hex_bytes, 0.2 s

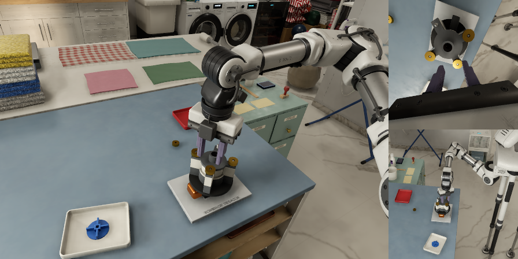R 68 408 450, 0 100 1, 87 0 -50, 40. Base. Camera 582, 4 60 80, 100 -7 0

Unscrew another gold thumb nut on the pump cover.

7CD84C7FC7E87FC90BA2F800800800
